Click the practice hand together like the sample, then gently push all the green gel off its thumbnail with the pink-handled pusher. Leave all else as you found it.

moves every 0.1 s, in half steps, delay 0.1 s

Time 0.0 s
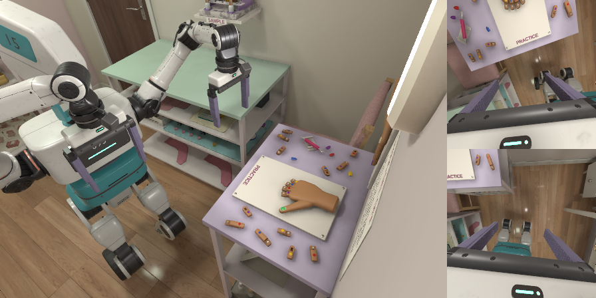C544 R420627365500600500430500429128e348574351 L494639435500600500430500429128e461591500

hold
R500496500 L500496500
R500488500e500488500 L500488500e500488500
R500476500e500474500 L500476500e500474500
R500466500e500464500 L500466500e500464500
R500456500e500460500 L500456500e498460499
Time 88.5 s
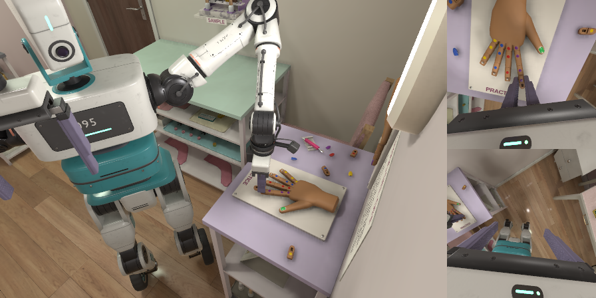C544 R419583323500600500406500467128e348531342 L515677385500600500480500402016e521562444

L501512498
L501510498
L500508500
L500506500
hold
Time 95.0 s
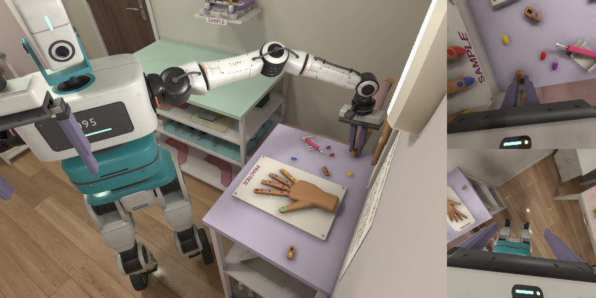C544 R419583323500600500405500467128e348531342 L606681427510599492423513563017e528595447

L410482507500500500500
L392484497
L383486489500482503500
L380490484499452504500
L388492480497428503500
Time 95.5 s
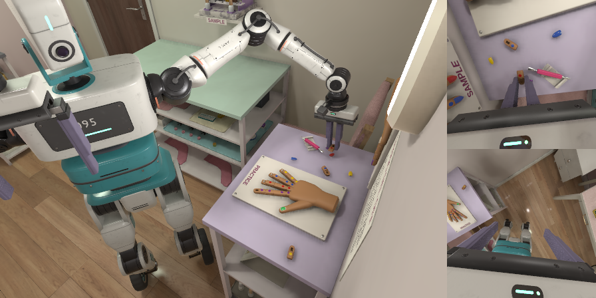C544 R419583323500600500405500467128e348531342 L582676428512599493420514558017e516574464

L403494480499414502500
L416496481499408502500e486434461
L422498480499406502500
L423498479497404503500
L420498476497404503500
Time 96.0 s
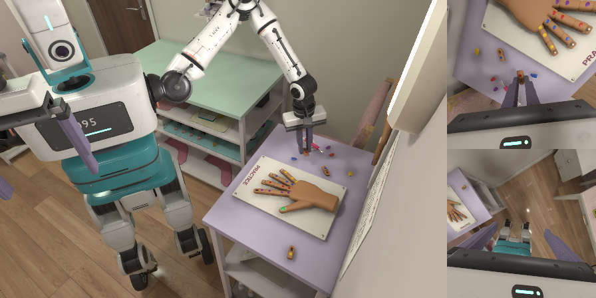C544 R419583323500600500405500467128e348531342 L556674423514599502402514484017e508554458

L414500474499404502500
L407500467499404502500e497460436
L398502460499420502500e499472446
L387506448499454502500e509502487
L392508442499480502500e523522501
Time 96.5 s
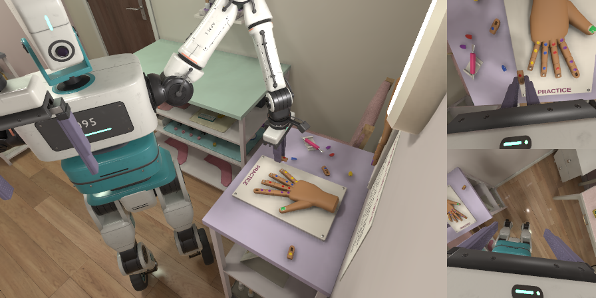C544 R419583323500600500405500467128e348531342 L531674415507599511448513416017e507544443

L417510437e534530485
L447514442
L481514455
L503510471
L506506487
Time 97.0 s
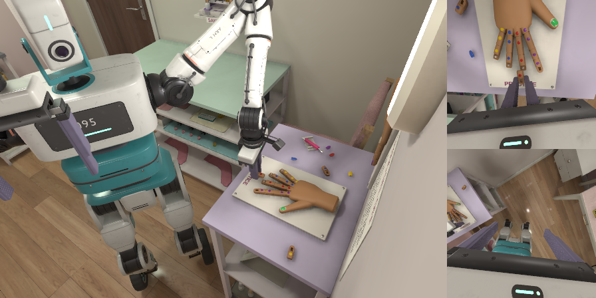C544 R419583323500600500405500467128e348531342 L512677400506599511455513412017e515551439

hold
hold
hold
L502506501
L502512501
